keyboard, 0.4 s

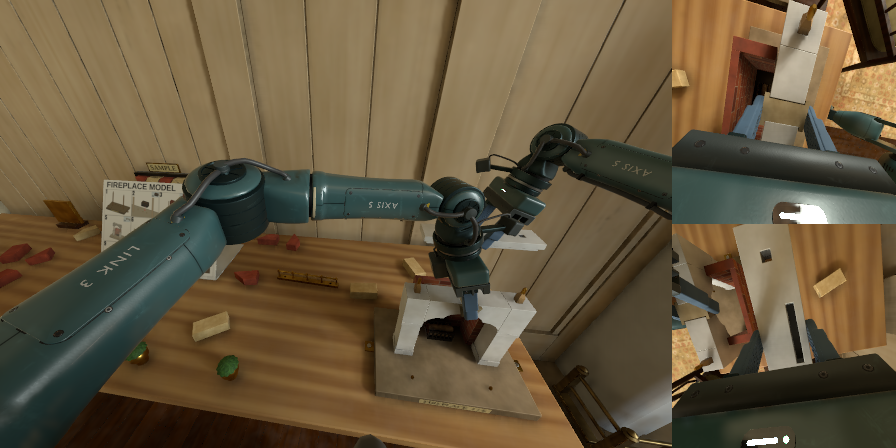R 321 284 417, -34 94 4, 13 0 99, 56. L 238 337 282, 34 94 -4, -13 0 -99, 51. Base. Camera 532, 0 52 85, 100 0 0

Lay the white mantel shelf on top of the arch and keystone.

R> x10 L> r2 z19
